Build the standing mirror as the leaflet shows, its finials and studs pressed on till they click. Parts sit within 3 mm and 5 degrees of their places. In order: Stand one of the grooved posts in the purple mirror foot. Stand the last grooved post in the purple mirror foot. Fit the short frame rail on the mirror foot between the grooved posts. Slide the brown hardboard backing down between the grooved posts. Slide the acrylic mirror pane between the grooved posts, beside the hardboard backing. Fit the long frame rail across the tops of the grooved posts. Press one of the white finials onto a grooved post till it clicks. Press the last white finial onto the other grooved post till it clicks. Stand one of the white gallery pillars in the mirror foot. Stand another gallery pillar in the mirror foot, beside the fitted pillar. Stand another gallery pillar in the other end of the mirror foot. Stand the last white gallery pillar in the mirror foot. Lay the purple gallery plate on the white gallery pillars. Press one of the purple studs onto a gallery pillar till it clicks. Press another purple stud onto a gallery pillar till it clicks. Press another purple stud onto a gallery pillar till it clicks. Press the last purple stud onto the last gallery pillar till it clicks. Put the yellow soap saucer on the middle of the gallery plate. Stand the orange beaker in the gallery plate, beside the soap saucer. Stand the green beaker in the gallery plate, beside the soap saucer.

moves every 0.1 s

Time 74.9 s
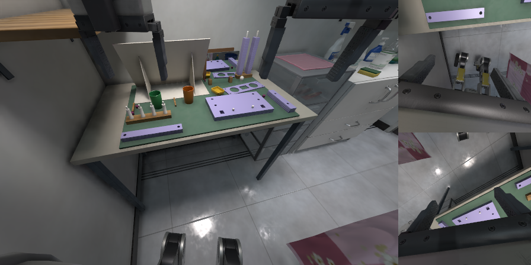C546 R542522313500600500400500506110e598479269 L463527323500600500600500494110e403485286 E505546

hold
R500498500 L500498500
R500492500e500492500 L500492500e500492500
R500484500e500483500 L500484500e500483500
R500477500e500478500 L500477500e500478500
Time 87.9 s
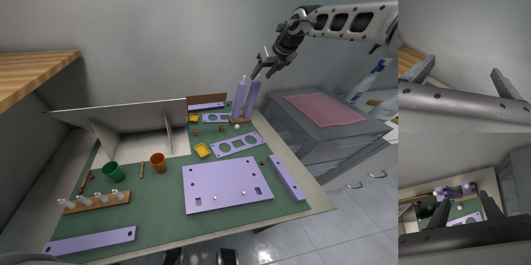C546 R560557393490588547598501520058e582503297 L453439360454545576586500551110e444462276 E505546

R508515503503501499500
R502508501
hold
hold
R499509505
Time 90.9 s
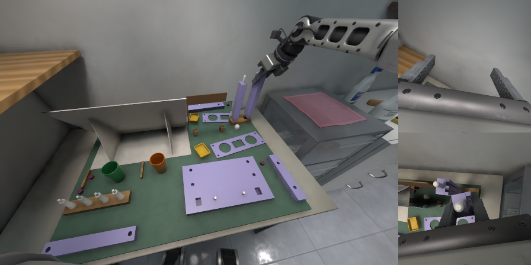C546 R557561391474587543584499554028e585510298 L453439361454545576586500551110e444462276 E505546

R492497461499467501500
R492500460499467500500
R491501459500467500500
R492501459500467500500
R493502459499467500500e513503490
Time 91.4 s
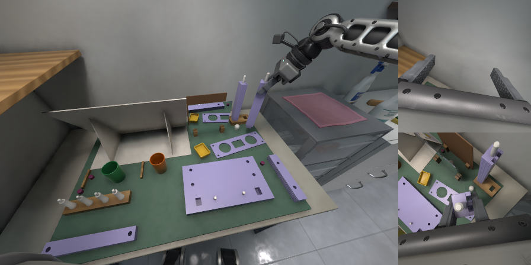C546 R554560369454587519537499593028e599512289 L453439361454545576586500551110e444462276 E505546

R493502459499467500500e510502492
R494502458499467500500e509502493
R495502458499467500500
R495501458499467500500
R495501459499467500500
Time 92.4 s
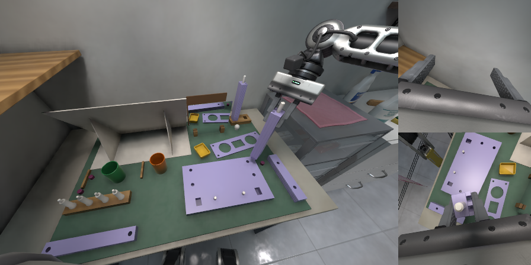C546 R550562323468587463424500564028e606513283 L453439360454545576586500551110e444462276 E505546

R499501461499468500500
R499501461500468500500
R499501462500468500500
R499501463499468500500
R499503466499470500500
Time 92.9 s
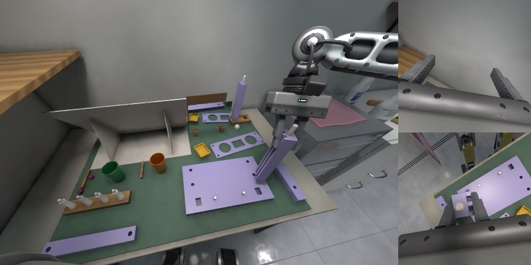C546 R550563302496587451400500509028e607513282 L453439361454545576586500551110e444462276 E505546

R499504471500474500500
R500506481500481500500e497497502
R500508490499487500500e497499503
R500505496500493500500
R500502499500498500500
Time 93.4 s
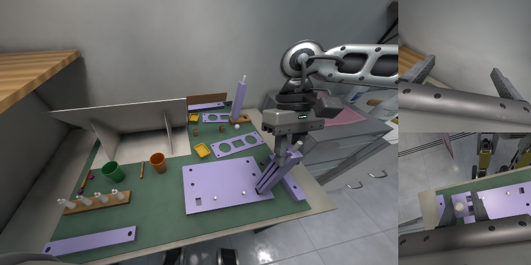C546 R550566295510587452402500481028e606513283 L453439361454546576586500551110e444462276 E505546

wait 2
R500500500
R500501500500501500500
R500504500
R500507500
R500508500
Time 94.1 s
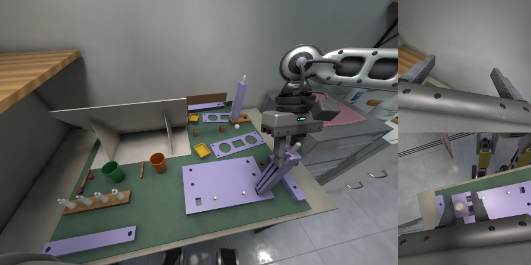C546 R550567295509587451402500482028e606514284 L453439360454545576586500551110e444462276 E505546

R500508500
R500510500
R500510500
R500506500
R500502500
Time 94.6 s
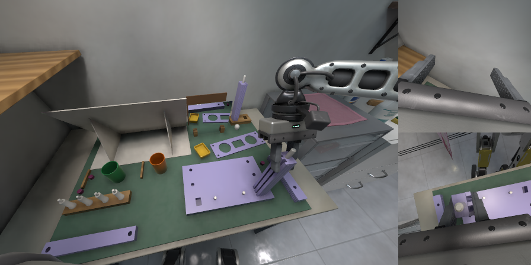C546 R550572295509587451402500482028e606516284 L453439361454545576586500551110e444462276 E505546

hold
hold
R500501500500500500514
hold
hold
hold
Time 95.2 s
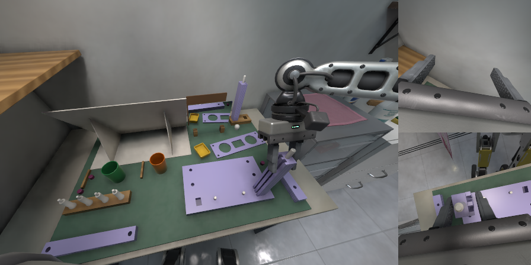C546 R550573295509587451402500482042e606516284 L453439360454545576586500551110e444462276 E505546

R500495502
R499487507
R498480512
R498477513
R497477515501500500500e492485504
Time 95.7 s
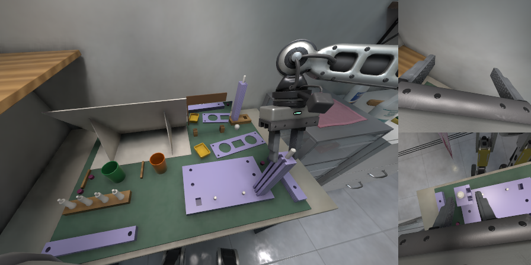C546 R549565299509587451402500482042e604514285 L453439360454545576586500551110e444462276 E505546

R497478517502500500500e490478503
R498483524506500501500e491481502
R499492536512500502500e492488503
R500499546516500502500
R500502553518500502500
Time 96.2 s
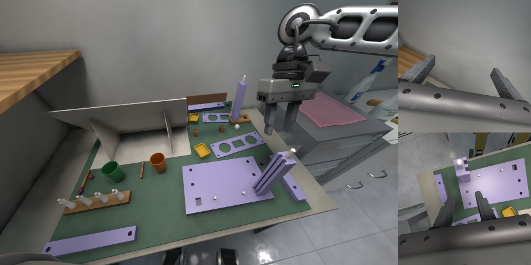C546 R548558316506594466402500482042e599506287 L453439361454545576586500551110e444462276 E505546

R499503556519500503516
R499503557519500503500
R499503557519499503500e491501507
R499503557520499503500e491501507
R499503557520500503500e491504507
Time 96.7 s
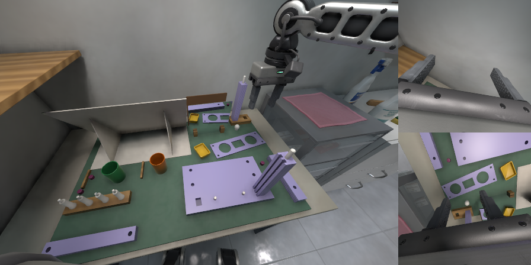C546 R547559346500600500402500482058e594507292 L453439360454545576586500551110e444462276 E505546

R500503557519500503500e490506508
R500502557519500503500
R499501557520500504500
R499501554519499503500
R499500549517499503500
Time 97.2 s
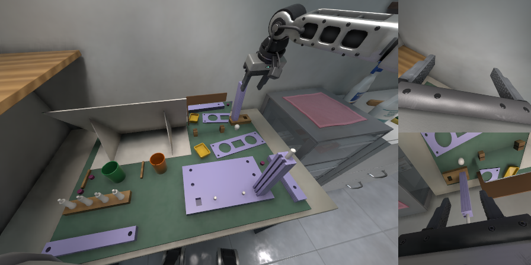C546 R546560374494595531402500482058e587511297 L453439360454545576586500551110e444462276 E505546

R499501539514500503500
R499503527511500502500
R499503516507500501500
hold
hold
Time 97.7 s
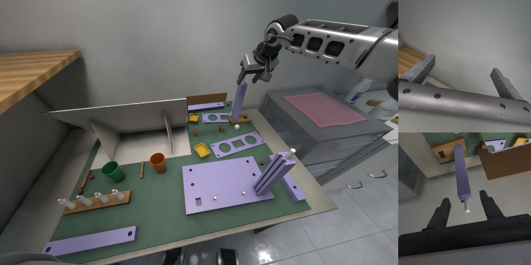C546 R545561390491587549402500481058e584515299 L453439360454545576586500551110e444462276 E505546

R500500500
hold
R500505503
R499514507500499500500
R497521511500498500500
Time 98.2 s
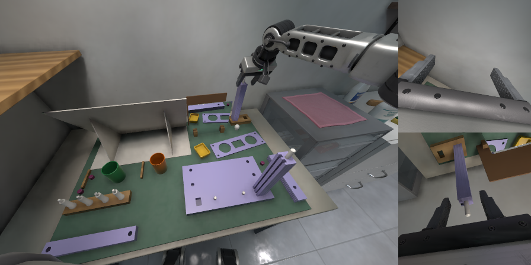C546 R545565392490587549402500480058e582516300 L453439360454545576586500551110e444462276 E505546

R497524514
R498522512
R499517509
R499510506
hold
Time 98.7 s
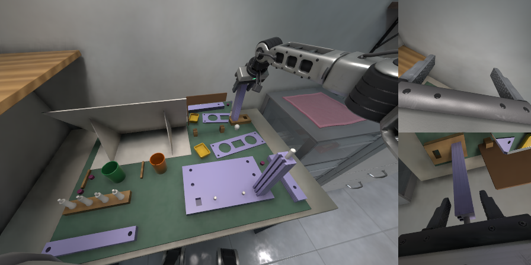C546 R544574397490587549402500479058e575523303 L453439360454545576586500551110e444462276 E505546

hold
R500499500500500500460
R500500500500500500460
R500500500500500500460
R500500500500500500473
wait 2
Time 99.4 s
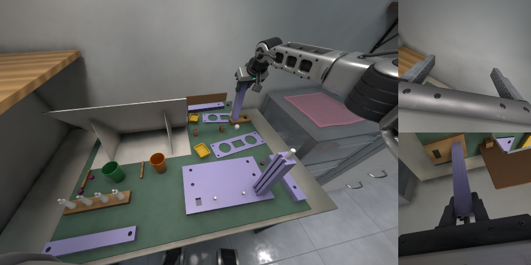C546 R544574397490587549402500479028e575523303 L453439360454545576586500551110e444462276 E505546

R500490500
R500479499
R500471495
R500470489
R500473475
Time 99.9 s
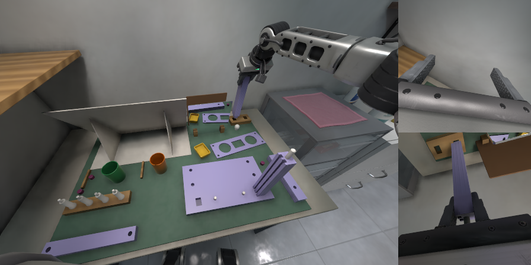C546 R544563395490587549402500480028e578517301 L453439361454545576586500551110e444462276 E505546

R499478461
R497483455e536481478
R492486456e527483480
R483488459
R474488463
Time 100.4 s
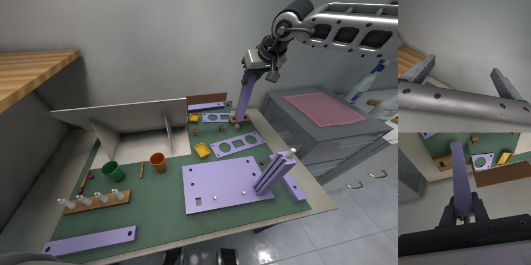C546 R541553372490587549402500480028e594507292 L453439360454545576586500551110e444462276 E505546

R465486467
R459486470
R459487476
R463490482
R471492487
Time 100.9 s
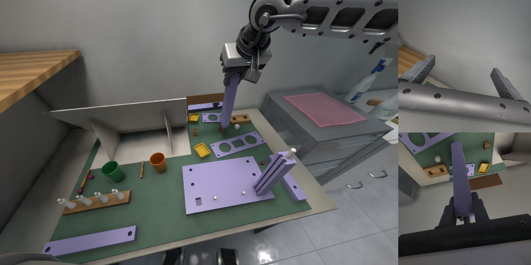C546 R521546357490587549402500480028e588501293 L453439361454545576586500551110e444462276 E505546

R480495492
R490497496
hold
hold
hold
B499500500
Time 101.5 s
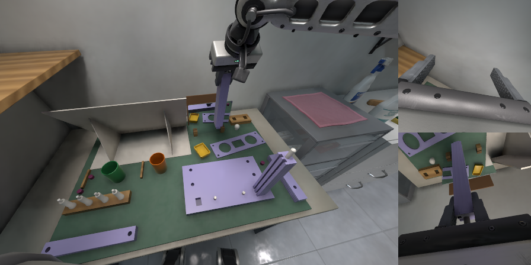C546 R515545355490587549402500479028e584499294 L453439360454545576586500551110e444462276 E505546

B492500500
B479500500
B465500500
B453500500
B445500500
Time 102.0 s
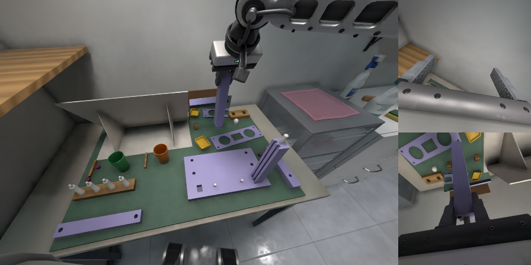C546 R515545355490587548402500479028e584499294 L453439361454546576586500552110e444462276 E505546

B441500500
B442500500
B448500500
R500500501 B458500500
B470500500
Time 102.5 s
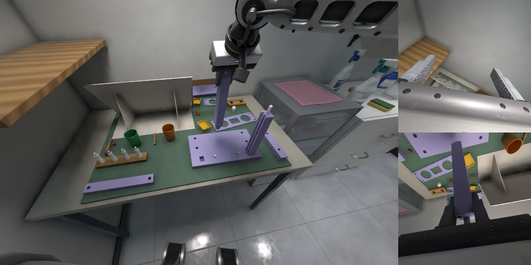C546 R515545355490587549402500479028e585499295 L453439360454545577586500551110e444462277 E505546

B484500500
hold
hold
hold
hold
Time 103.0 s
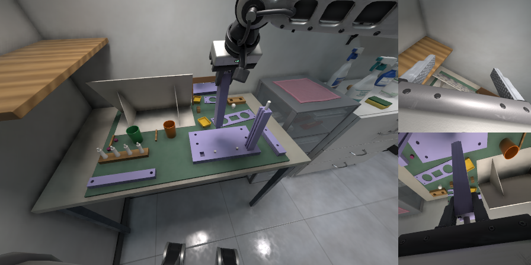C546 R515545355490587549402500479028e584499294 L453439361454546576586500551110e444462276 E505546

hold
hold
hold
hold
hold
R494507493
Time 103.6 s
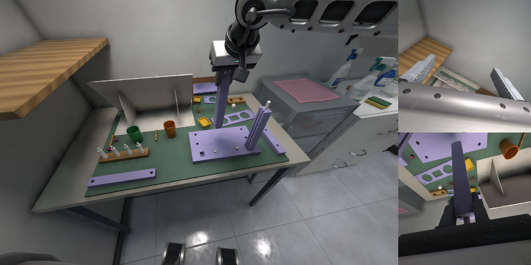C546 R515545355490587549402500480028e584499294 L453439360454545576586500551110e444462276 E505546

R487516485
R481525478500501500500
R477530473
R475532471
R477530473500501500500
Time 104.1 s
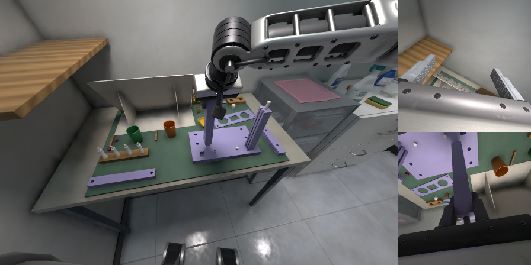C546 R504560341490587549402500481028e580502297 L453439360454545576586500551110e444462276 E505546

R483523480
R489515487
R495507493
hold
hold
hold
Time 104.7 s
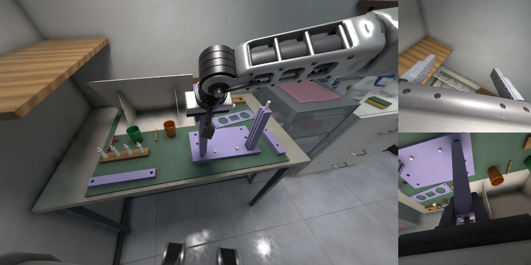C546 R500566336491587549402500481028e575504299 L453439361454545576586500551110e444462276 E505546

R500500500
R500501500
R500504500
R500506500
R500508500
R500509500
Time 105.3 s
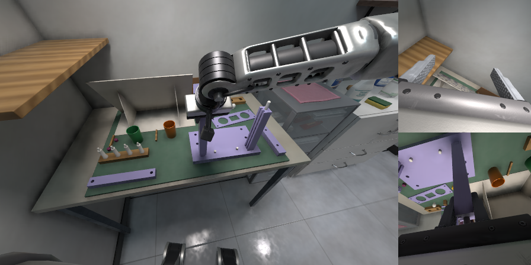C546 R500568336491587549402500481028e575506300 L453439360454545576586500551110e444462276 E505546

R500510499
R500509500
R500506500
hold
hold
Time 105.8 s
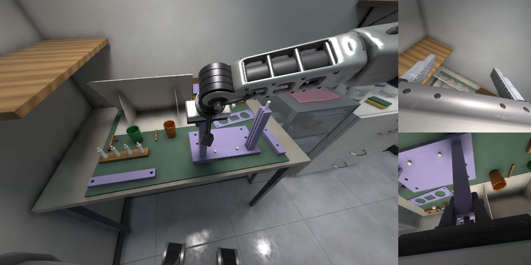C546 R500572336491587549402500481028e575508301 L453439360454545576586500551110e444462276 E505546

R500493499
R500486500
R500484500
R500487500
R500492500
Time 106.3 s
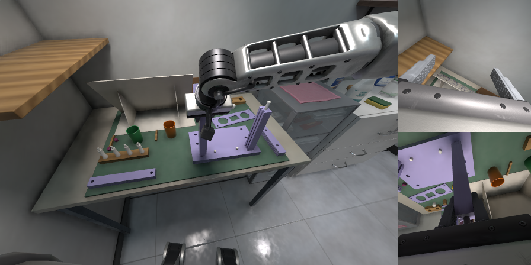C546 R500567336491587549402500481028e575505300 L453439360454545576586500551110e444462276 E505546

hold
hold
hold
hold
R500502500
R500504500
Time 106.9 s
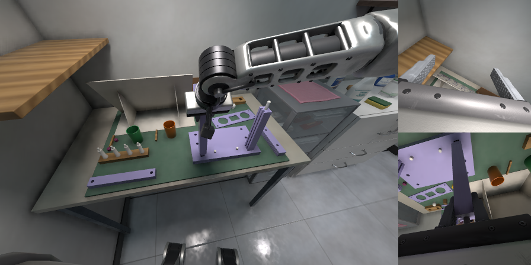C546 R500567336491587549402500481028e575505300 L453439360454545576586500551110e444462276 E505546

R500506500
R500507500
R500508500
R500510499
R500510499
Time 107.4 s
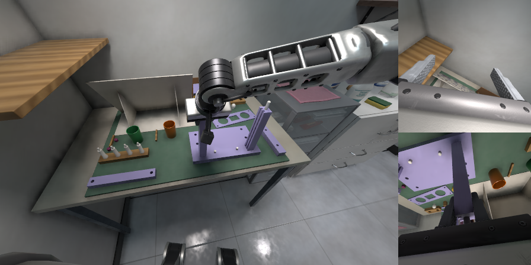C546 R500571336491587549402500481028e575507300 L453439360454545576586500551110e444462276 E505546

R500506500
hold
hold
R500500500500500500514
hold
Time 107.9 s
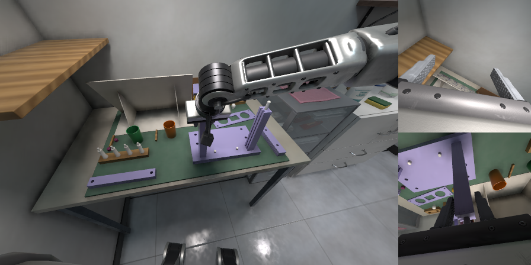C546 R500572336491587549402500481042e575508301 L453439360454545576586500551110e444462276 E505546

hold
hold
R500499499
R501491494
R502482489
R502476487
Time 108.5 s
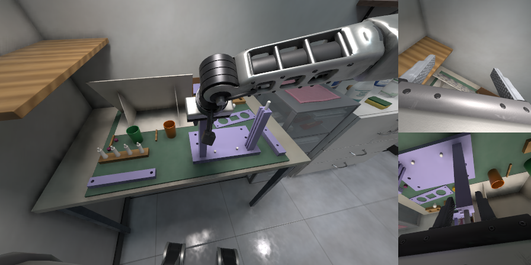C546 R500567333491587549402500481042e576505300 L453439361454545576586500551110e444462276 E505546

R502474486500501500500e504480492
R503471485499507500500e499478492
R504469484498513499500
R505471490497516499500
R506476499497517500500
